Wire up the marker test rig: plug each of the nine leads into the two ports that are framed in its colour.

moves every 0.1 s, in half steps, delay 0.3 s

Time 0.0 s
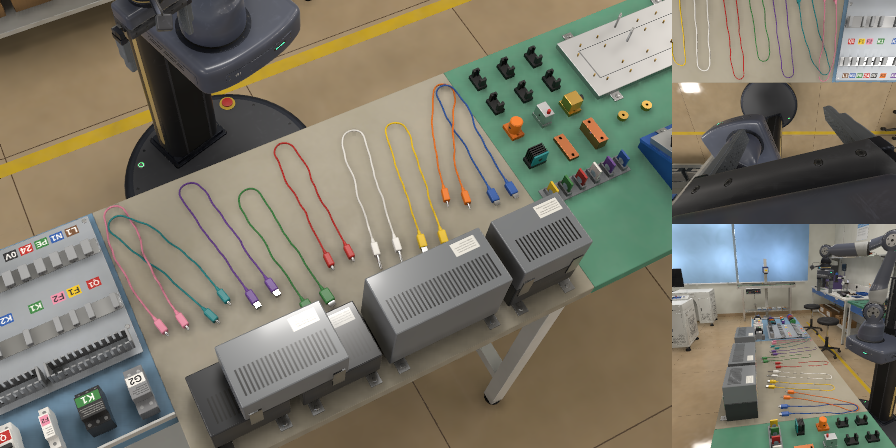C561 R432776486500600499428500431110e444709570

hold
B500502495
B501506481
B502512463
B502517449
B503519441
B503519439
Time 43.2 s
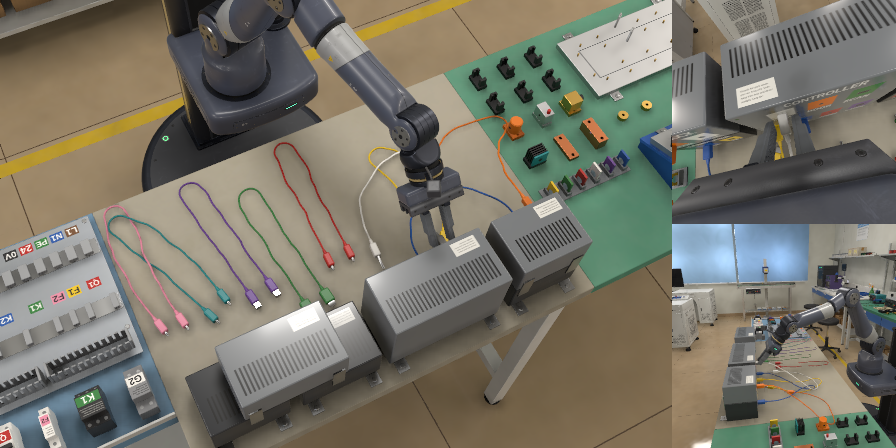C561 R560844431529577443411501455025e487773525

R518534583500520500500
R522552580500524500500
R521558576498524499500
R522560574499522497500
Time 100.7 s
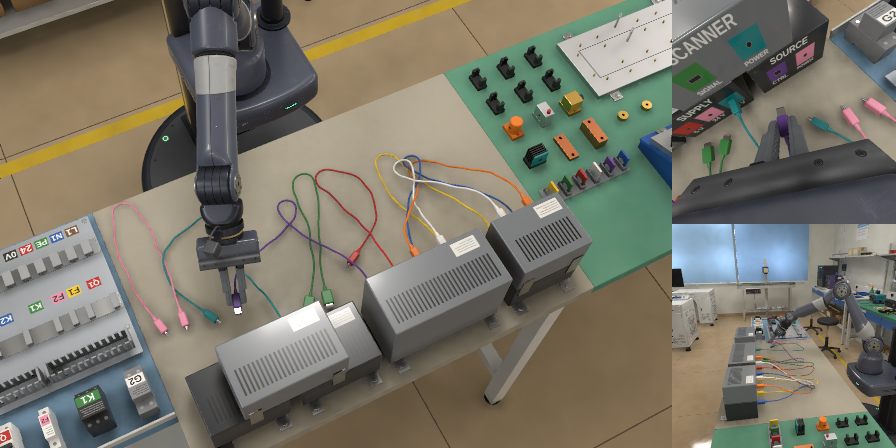C561 R462858403514577437402501480015e453770515

R503526452500478500500
R509522452498488499500
R513512460
R510504478
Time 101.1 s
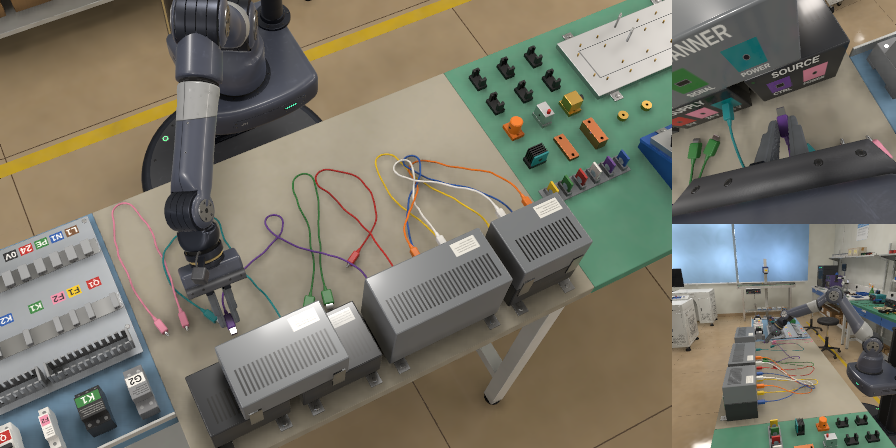C561 R460861394528577442409501458015e448778505

R504500495
hold
R499498502
hold
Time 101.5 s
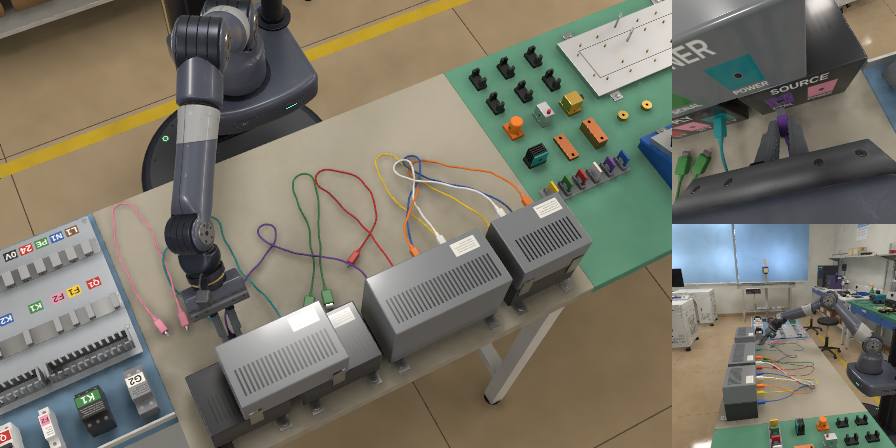C561 R462864386530576443411501455015e448785498

R499496497
R498494493
R498496493
R502498494
R502498494
R505498493
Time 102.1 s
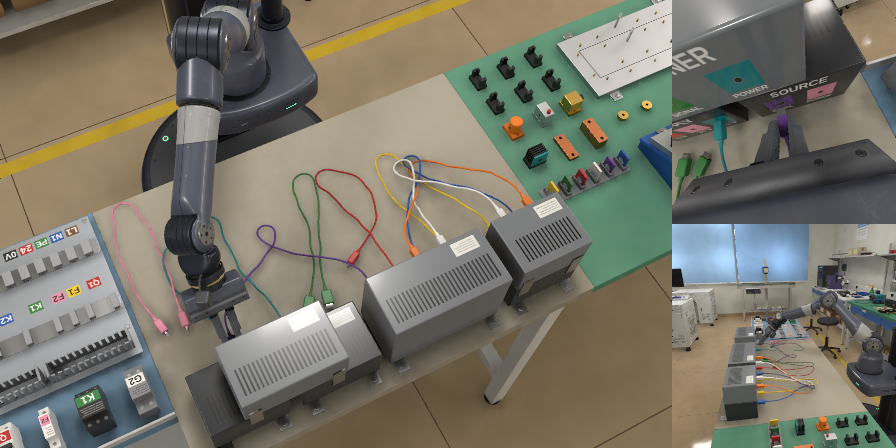C561 R462864385530576442411501455015e448785497

R507498488
R509498482
R511498476
R514498473
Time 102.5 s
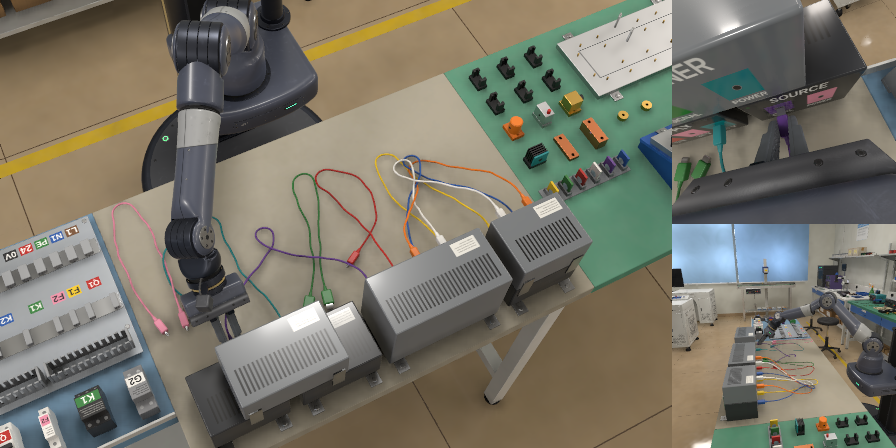C561 R463864384530576442411501455015e448787496

hold
R508498484496500500500
R503498492
R499498504
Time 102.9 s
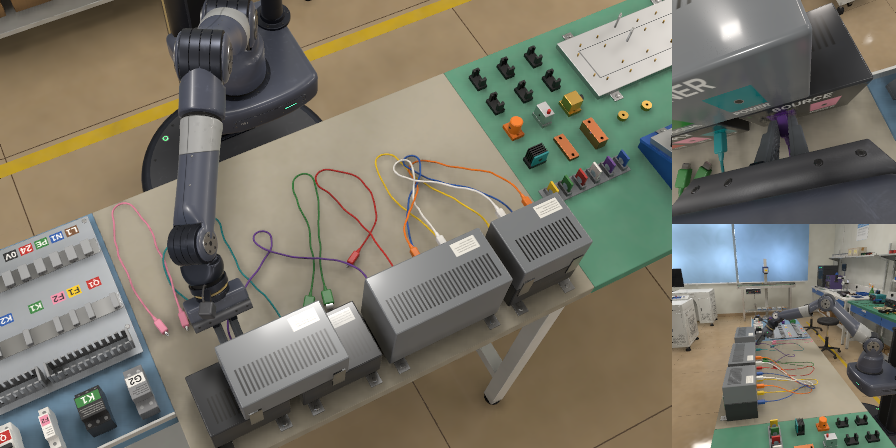C561 R464864381530577444411502455015e449790494

R498498506
hold
hold
R499498504500500500511
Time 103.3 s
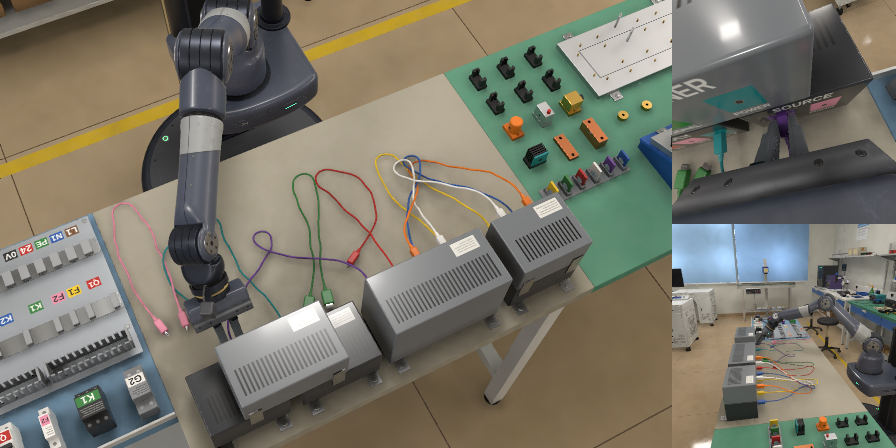C561 R464864381529577443411501455015e449789494

hold
hold
hold
hold
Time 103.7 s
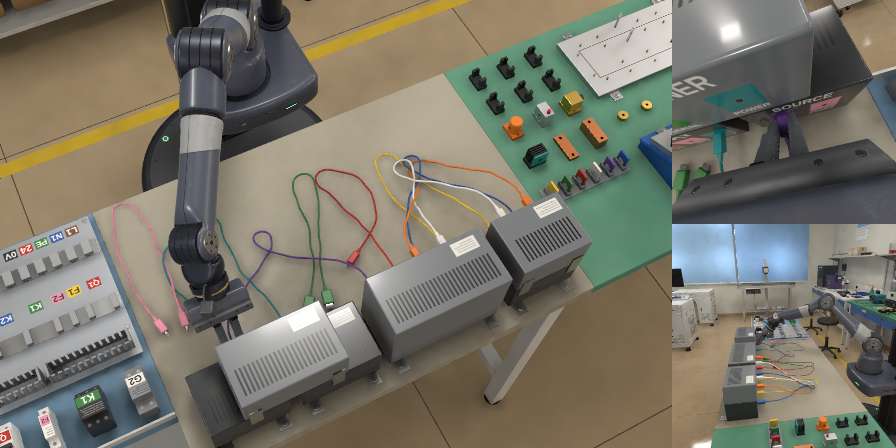C561 R464864381530576443411500455019e449788495

hold
R491482520
R477468540
R450470554500506500500
R427486560500510500500
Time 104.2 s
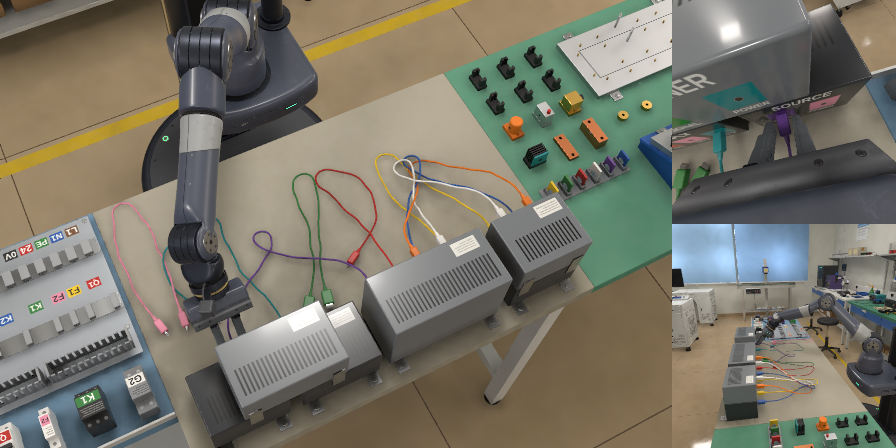C561 R464864382530576443411500455026e449788495

R414498560500512500500
R410506559500514500500
R423512546500512500500
R443512534500510500500
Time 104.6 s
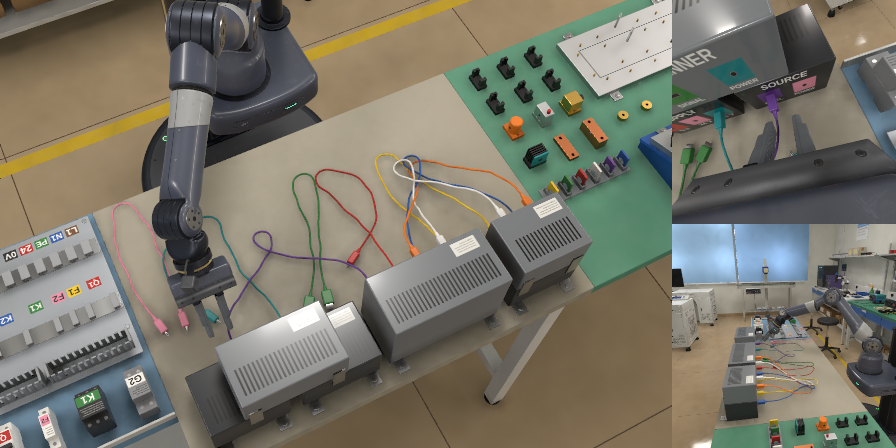C561 R454859392527576441409500458026e445779504

R472508518
R491502507
R499500502
hold
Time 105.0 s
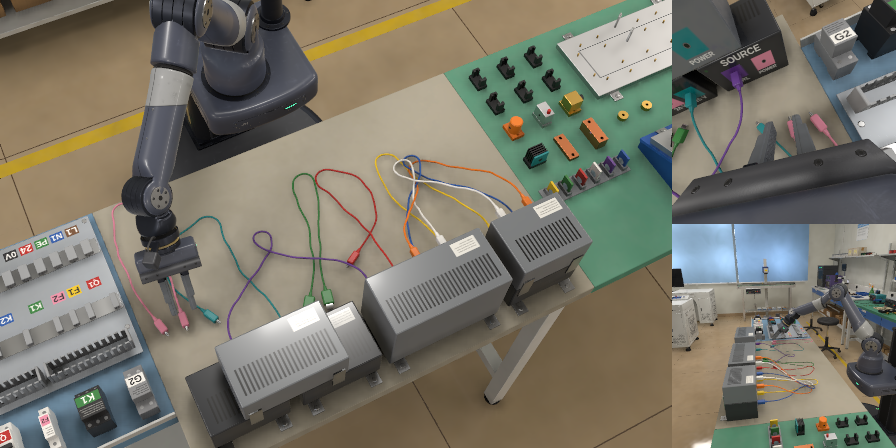C561 R437861402522576439406501467026e439775510

R500502500500498500500
R503522492499492502500
R506542485499486502500
R505546487
R500538496
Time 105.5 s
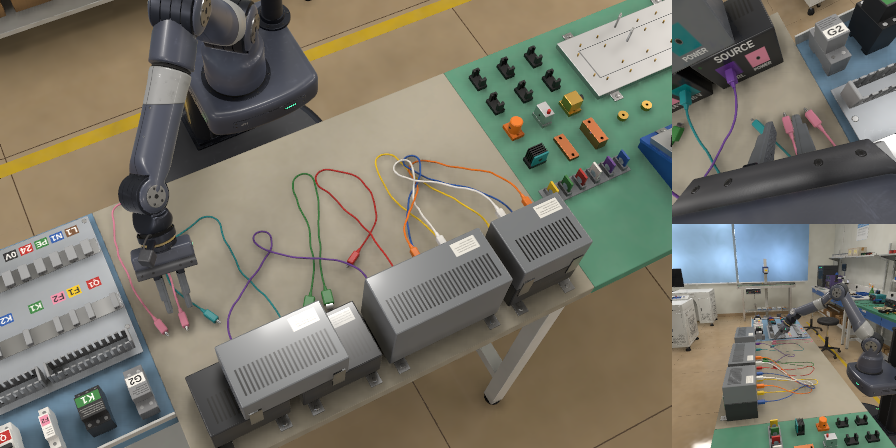C561 R436862402522576439406500467026e439775510

R499520502
hold
hold
R502498501500500500474
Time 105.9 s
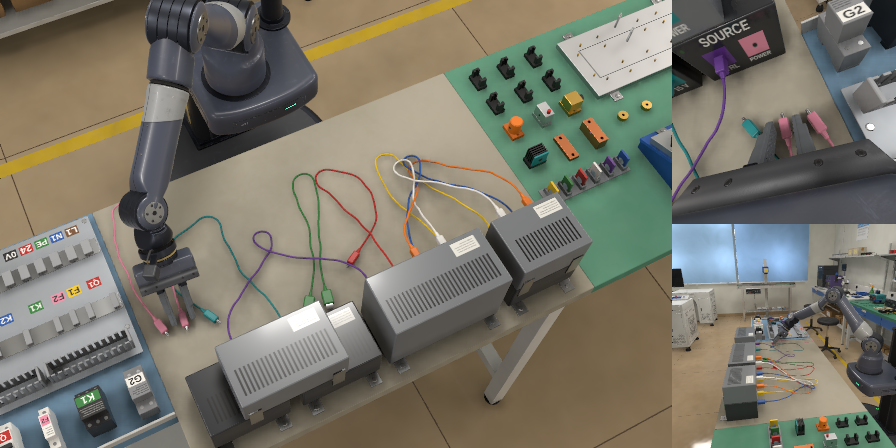C561 R436871400525576440408500461026e437780504

hold
hold
R499498502
hold
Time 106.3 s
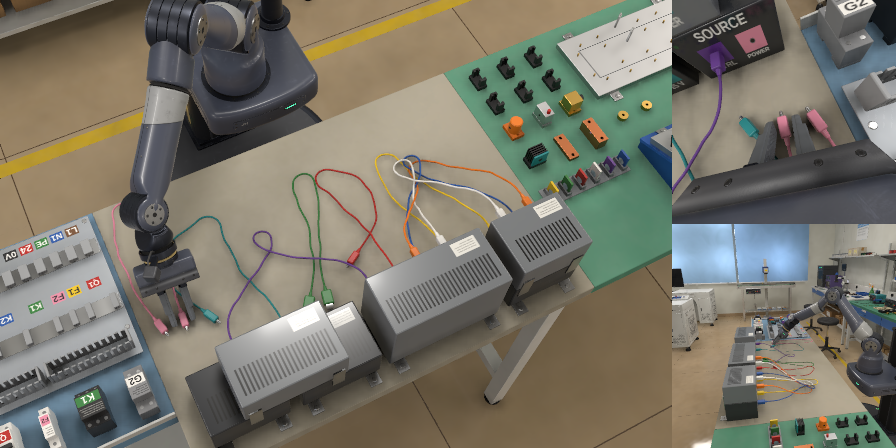C561 R436872400525576440408499461021e437780504

hold
R501474503
R505450504
R523430513500498500500
R547426524
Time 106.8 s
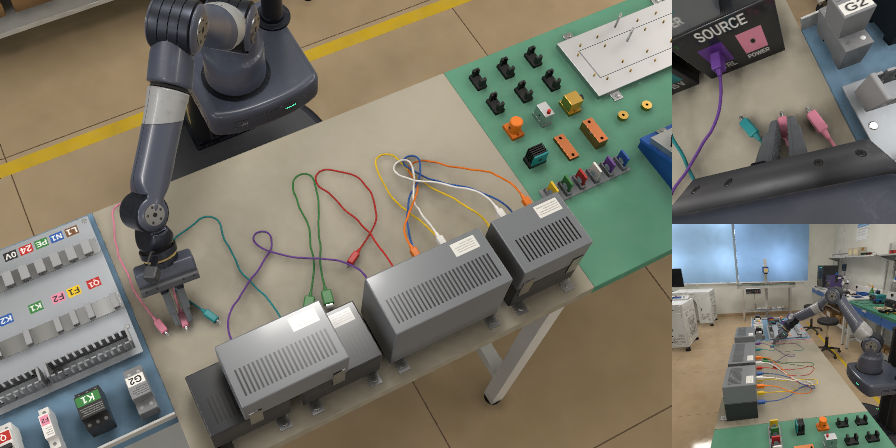C561 R436872400525576440408499461013e437780504

R570444534500498500500
R584472537500496500500
R593490536
R597496531500496500500
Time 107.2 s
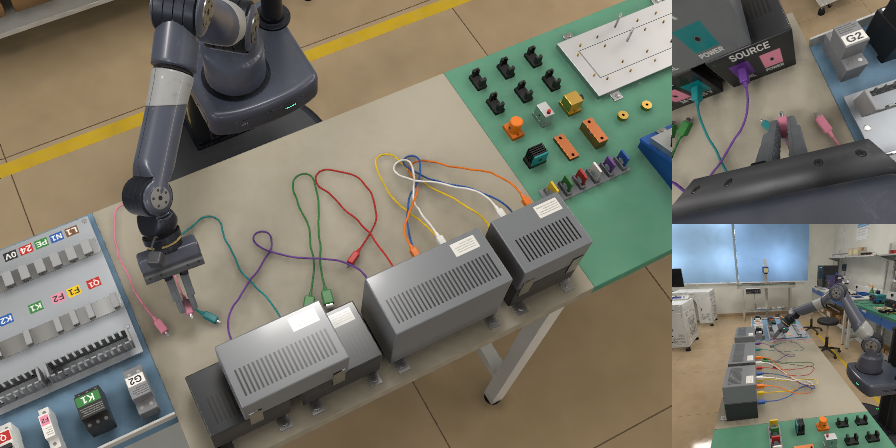C561 R442859403525576440408500460013e441773511

R599498526
R599500519500496500500
R598508506
R595516490
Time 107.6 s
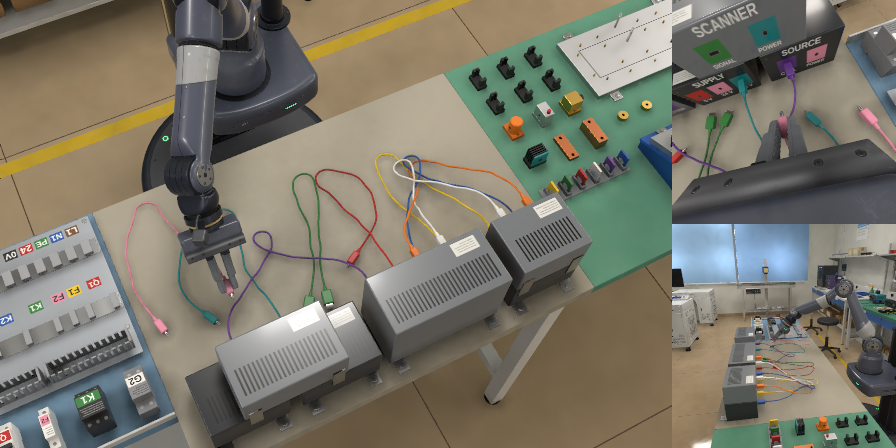C561 R462855410527576441409499458013e449768519

R583530471498498499500
R570540455
R547532453501498498500
R527514461
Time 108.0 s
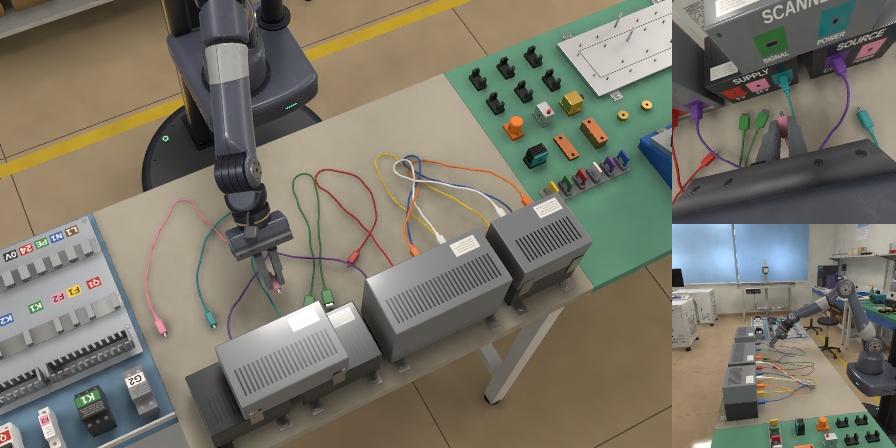C561 R484857412527576442410499456013e457768518

R510504478
hold
hold
hold
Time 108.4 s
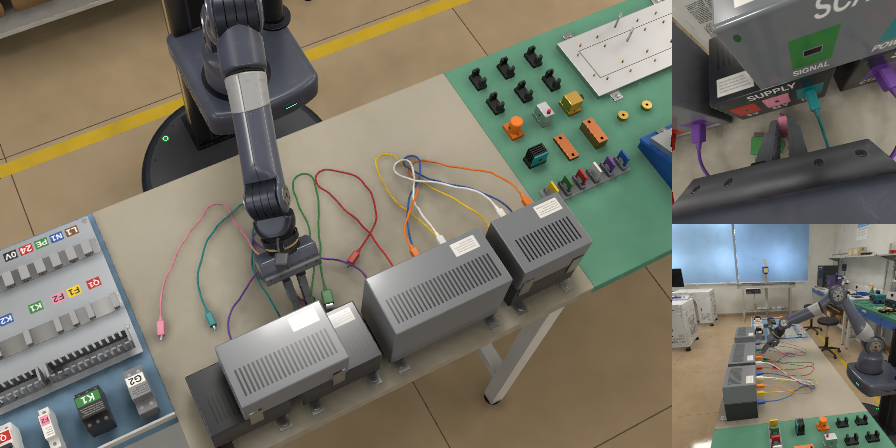C561 R495863403529576442411500455013e463776509

R499498502
hold
R503496499
R505496498
R506496496
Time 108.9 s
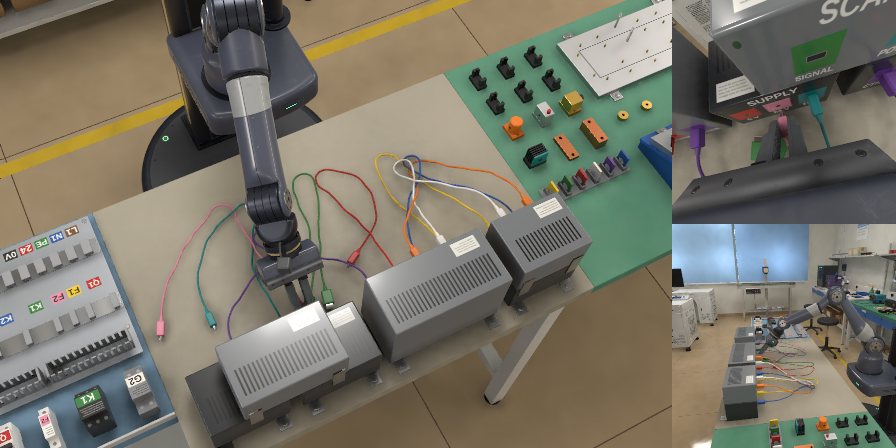C561 R496864402529576442411500455013e463776508

R504496495
R502498494
R503500492
R505500487
